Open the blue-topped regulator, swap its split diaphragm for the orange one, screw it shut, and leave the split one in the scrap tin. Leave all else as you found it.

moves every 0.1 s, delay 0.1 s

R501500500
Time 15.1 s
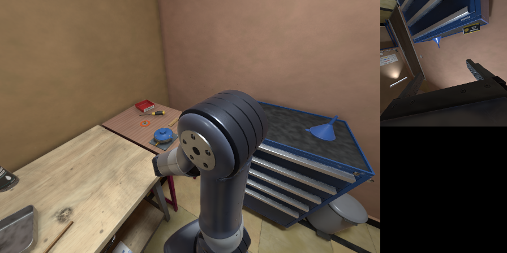C540 R529606341591507541459506591110e511532283

B503498500
B512495500
B524489500
B536484500
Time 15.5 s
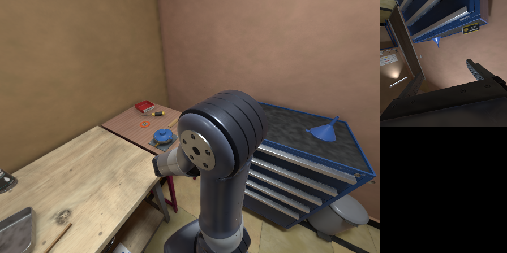C540 R529606342591507541459506591110e510532284

B545479500
B550477500
B555475500
B556475500
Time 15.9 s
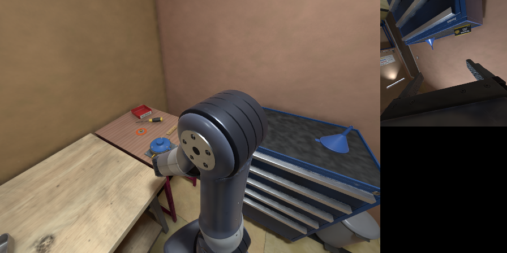C540 R530605346591507541459506591110e511531285

B556475500
B553476500
B546479500
B538483500
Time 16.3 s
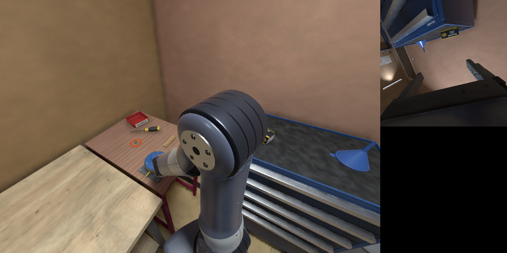C540 R531607343591507541458506591110e512532282

B527488500
R500499498 B516493500
hold
hold
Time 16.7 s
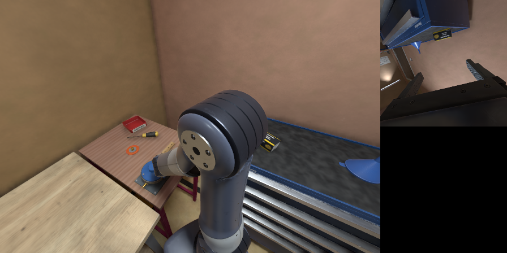C540 R529605342591507541458506591110e511531283

hold
hold
R497507504498500504465
R492516507496499508500
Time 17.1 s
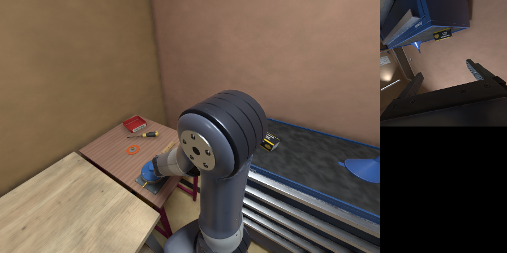C540 R529606342591508541458506591109e511531284

R484527513493499514500
R476535518491498520500
R466541525491498527500
R457544531491499532500
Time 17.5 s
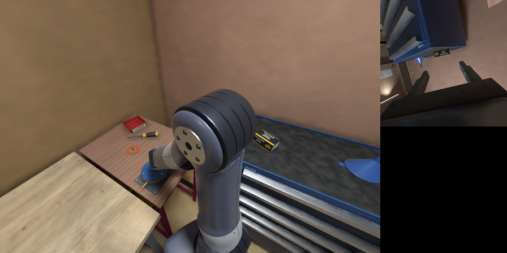C540 R520619349585534540455506589075e509532287

R451540536493501534500
R448533539495503535500
R447524540496506535500
R446516542497509536500
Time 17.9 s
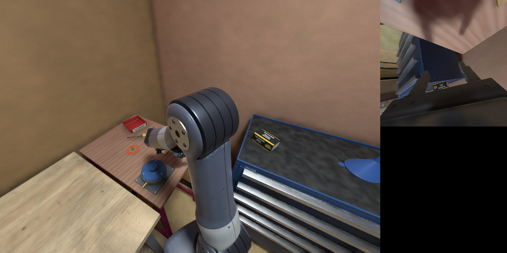C540 R499635364559574532459493591075e505534294

R446508544497512535500
R447501545495513534500
R447495547493512533500
R448490547492510531500
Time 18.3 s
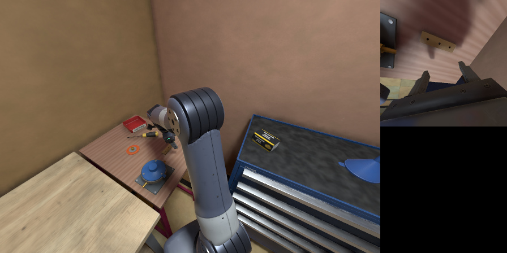C540 R474638383519596519483485597075e503539306

R447487545492505529500
R449488542492499526500
R456494535494494521500
R466502525496492516500
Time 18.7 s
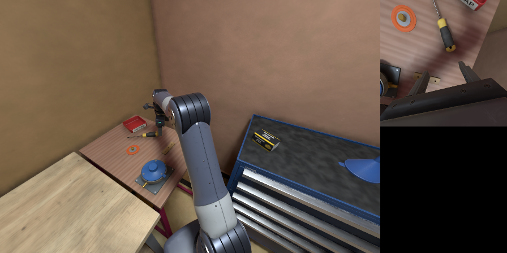C540 R452634402481598506493493599075e499549323

R478507514498493510500
R489509507500495505500
R497505502501497502500
hold
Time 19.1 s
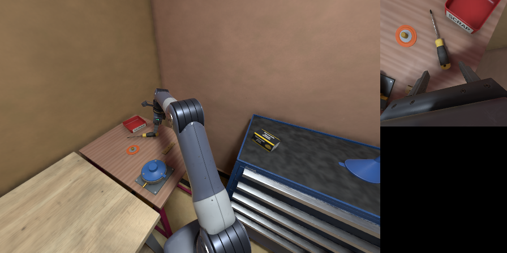C540 R443637407469595501484494599075e497558332

hold
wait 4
R501499498
hold
hold
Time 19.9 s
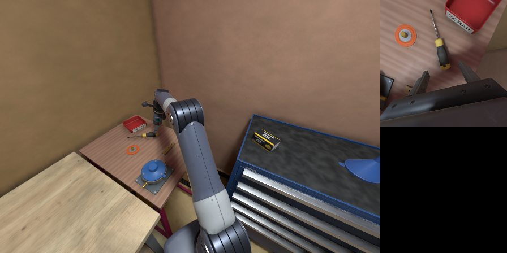C540 R443637407468595501484494599075e497558332

hold
R495505500500501500469
R489512501500502500500
R488518501
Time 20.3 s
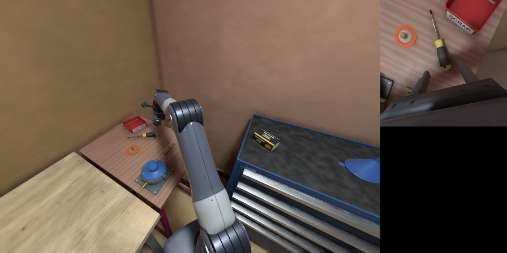C540 R441639408468595501485494599067e496559332

R489520501500501500500
R492518500
R495514500
R498507500
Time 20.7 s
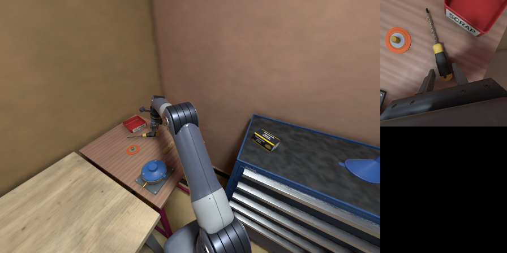C540 R437647408469595502486494599044e493563335

R500502499
hold
hold
hold
R501501499
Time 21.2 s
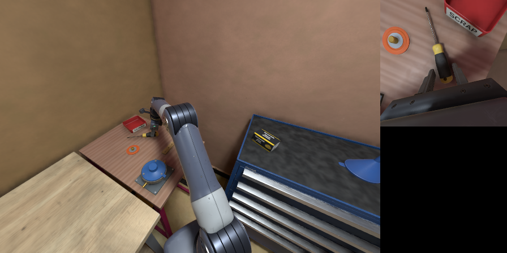C540 R437649408469595502486494599044e492564335

R501504499
R501505500
R500505500
R501505499
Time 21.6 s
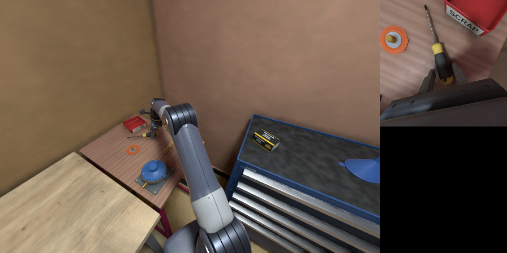C540 R437650408469595502486494599044e492564336

R501504499
R501504500
R501505500
R501505499
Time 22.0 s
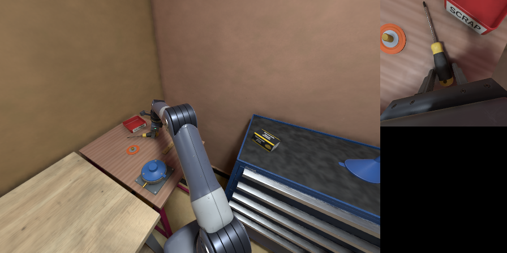C540 R437653408469595502486494599044e492565336

R501504499
R501499499
hold
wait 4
R500499499500500500460
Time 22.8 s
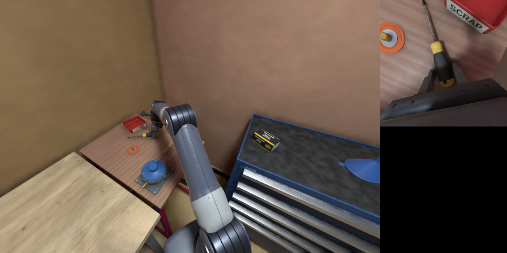C540 R437654408469595502486494599044e492566336

R500498499500500500460
R500498500500500500460
R501498500500500500467
hold
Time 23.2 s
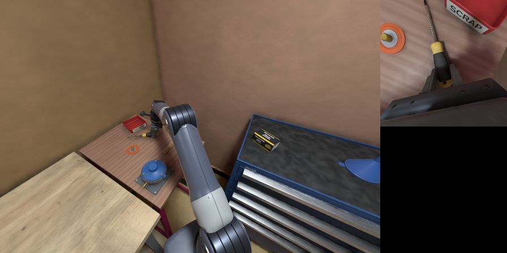C540 R437653408469595501486494599031e492566336

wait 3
R502488497
R504476493500501501500
R505465486499503502500
R504463479495507503500
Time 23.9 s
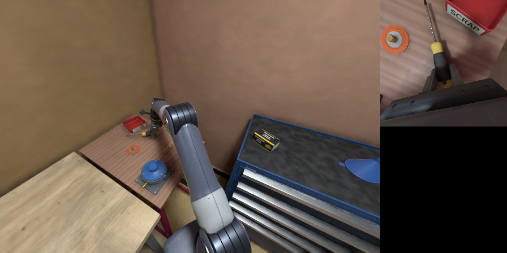C540 R437648407469595502487494599031e493563334

R502467472489518505500
R499476468482527507500
R498481466479530508500
R498483464477531508500
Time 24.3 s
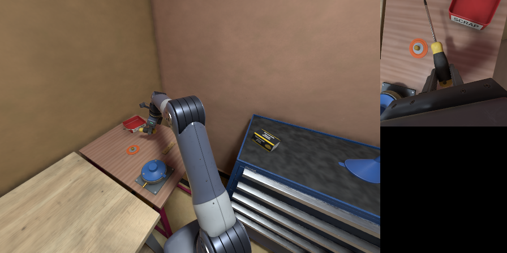C540 R438635396462592496512509599031e497553326

R498483462476531507500
R498483461474530506500
R498483462474529505500
R498482463473528504500
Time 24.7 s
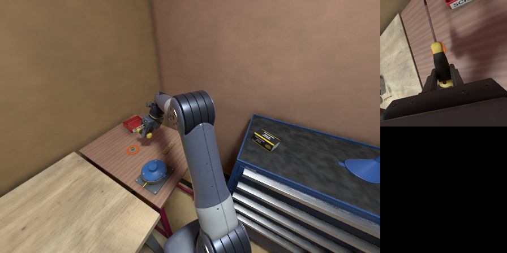C540 R437628380449585485551544574031e502545318

R498482462471527503500
R498483463470526502500
R498483463470525501500
R498482462469524500500
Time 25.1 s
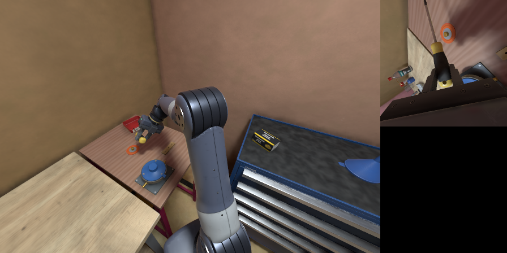C540 R436620364438574474570567523031e506540310

R498482462468523499500
R498483464468521499500
R498482463467520498500
R499482463466519497500
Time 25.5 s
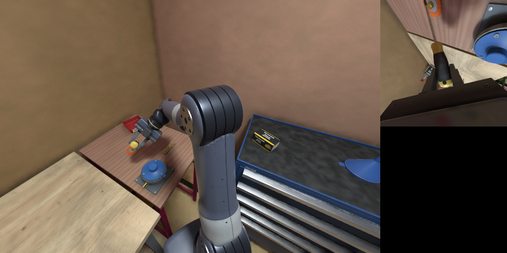C540 R435613348428561466570562465031e510535301

R499482464465518497500
R499483465465516496500
R499487469466514495500
R499491474468512495500
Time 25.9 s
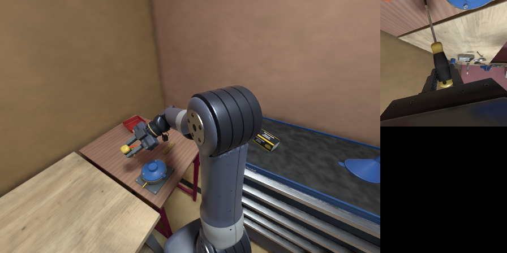C540 R434605333421546458557529423031e513532293

R500500482481507498500
R500508488493502500500
R500507494499500500500
hold
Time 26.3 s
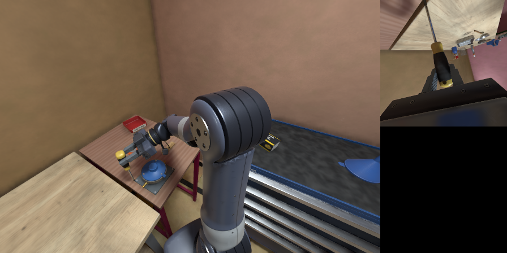C540 R434604324418536455548500412031e514532290

R501500500
hold
R501500500
hold
R501500501
R501500501
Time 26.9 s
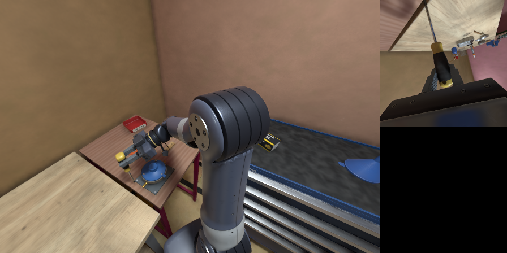C540 R433605323418536455548500413031e514532291

hold
hold
R501500500502500495507
R502501501506500489500
R503501501509500484500
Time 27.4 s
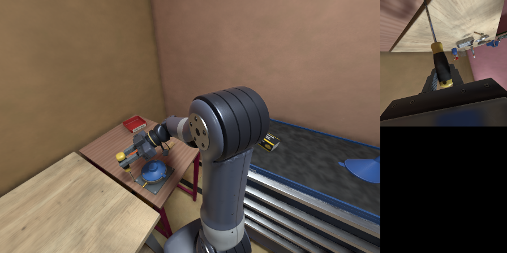C540 R434606324420539455549500413031e514532290

R504501501511501479500
R504501501512501477500
R505500503514500476500
R505500503514500475500
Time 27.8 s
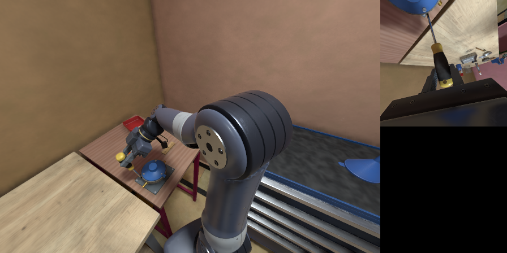C540 R435607324435567463548499412032e517530282

R505500503513501476500
R506500503513501476500
R506500503514500475500
R505500503513500476500
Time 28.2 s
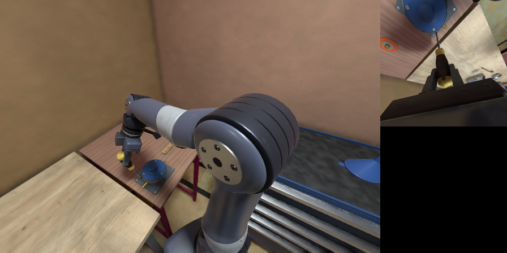C540 R436607325464591480548500412031e516530279

R505500503512501478500
R505499503510501483500
R503499502507500488500
R503499501503500493500
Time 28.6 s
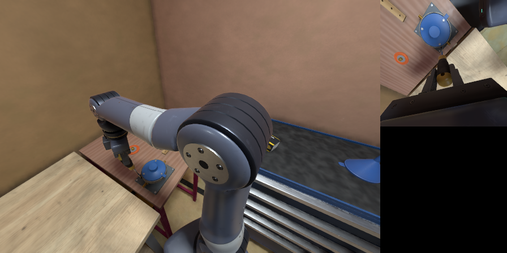C540 R438607326494600497548500412031e511531281

R502500500
hold
hold
hold
R506499503
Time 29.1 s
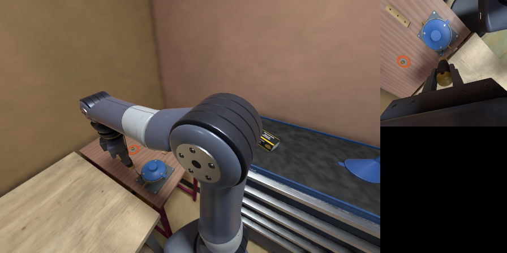C540 R438607326501600500548500412031e509531281

R511500505
R513500506
R510499505
R507499503
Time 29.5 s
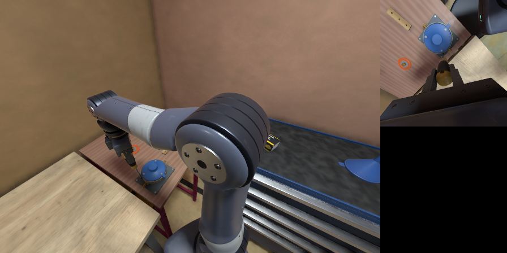C540 R442607328500600500548500412031e511531281

R503498501
R500490499
R498480498
R498467498
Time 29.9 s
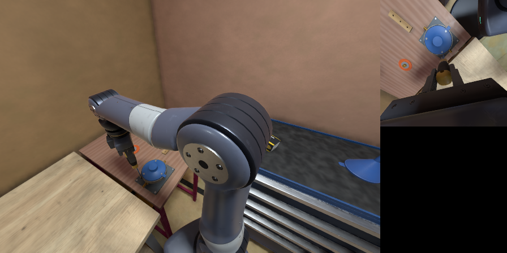C540 R442606329501600500548500412031e511531280

R501467500500502500500
R505478504500513500500
R508489508500524500500
R513494513500527500500
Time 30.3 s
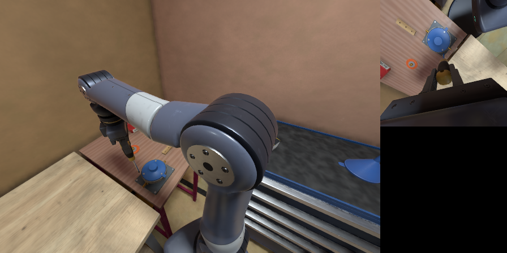C540 R443594330501600500536500407031e512530280

R517495518500527500500
R521496522500526501500
R521498523500525501500
R521500523500526500500
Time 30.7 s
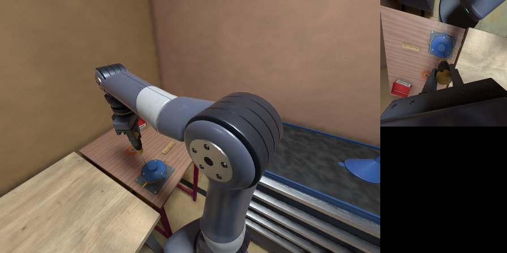C540 R450592338500600500497500400031e514530281

R518501520500526500500
R514503516501526500500
R510503510501524500500
R506502505500515500500
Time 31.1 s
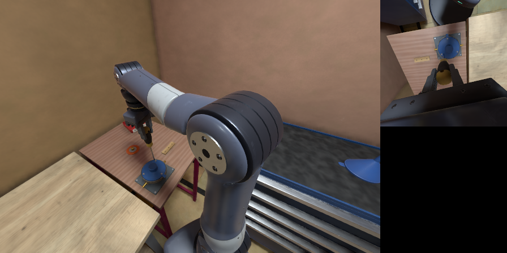C540 R456593346500600500459500409031e514530282

hold
hold
hold
hold
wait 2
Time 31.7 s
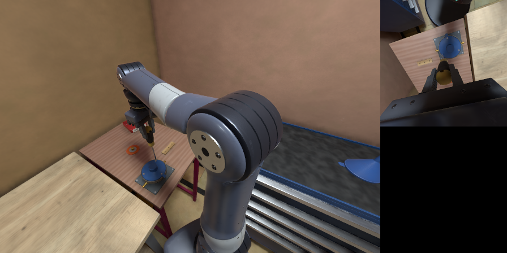C540 R457593347500600500451500413031e514530283

hold
R500501500500500500490
R499503501
R499504502
R499504503
R500504503
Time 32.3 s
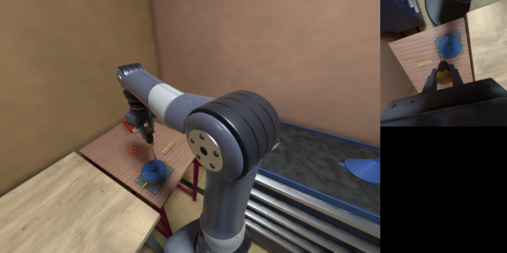C540 R457595347500600500451500413030e513531283

R500504502
R500504501
R499504501
R499504501
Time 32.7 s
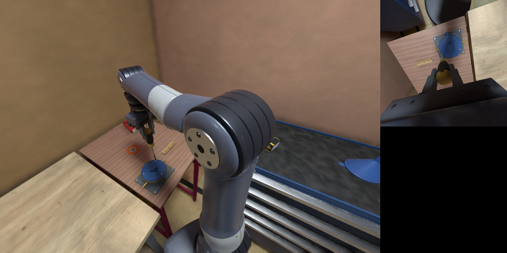C540 R456597348500600500451500413030e513531284

R500505501
R501505501
R501505501
R500505500
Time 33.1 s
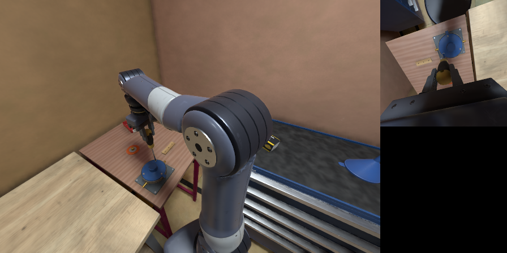C540 R456599349500600500451500413030e512531285

R501505500
R501499500500500500500
hold
hold
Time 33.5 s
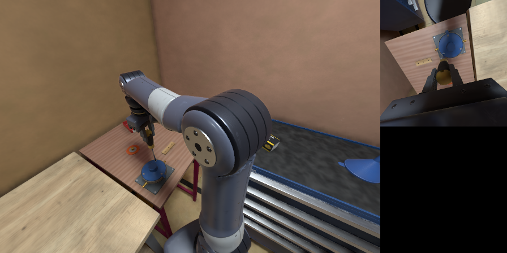C540 R456600349500600500451500413030e512531285

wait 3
R501501500
R501503500500496500500
R501503500500476500500
R500503500500454499500
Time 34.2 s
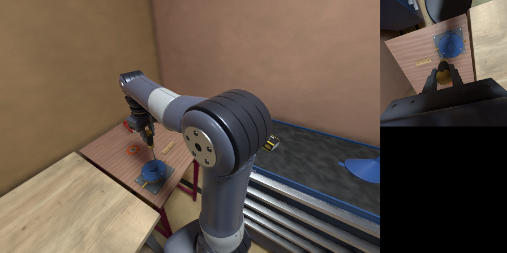C540 R456600349500600500453500412030e512531285

R500503501500443499500
R500503501499442499500
R501503500499441499500
R500503500500440499500
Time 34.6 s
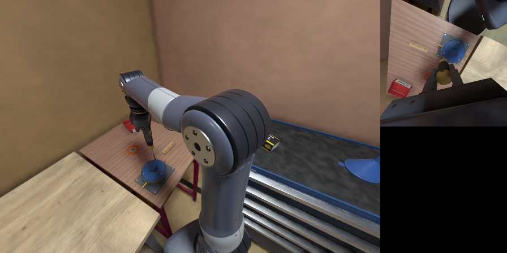C540 R456600349500600500527500404030e512531286

R500503500500441499500
R500503500499442499500
R500503500499441499500
R501503499499441499500
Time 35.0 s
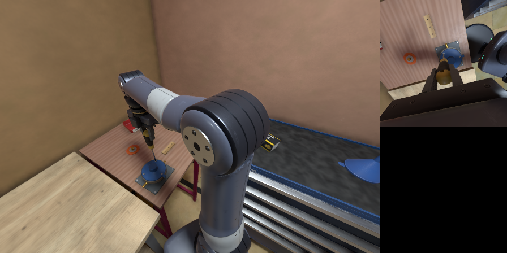C540 R455600349500600500591500459030e512531286

R501503499500441500500
R501503499499440499500
R500503499499441499500
R500503499499441499500
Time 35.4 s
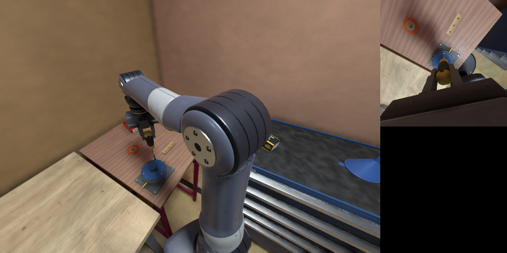C540 R455600349500600501590500544030e512531285

R501503499500441499500
R501503499499441499500
R501503499499440499500
R501503499499440499500
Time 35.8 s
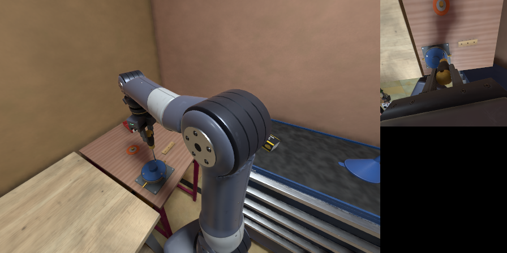C540 R455600349500600501525499597030e512531285

R501503499500440499500
R501503499500441499500
R501503499499441499500
R501503500499442499500
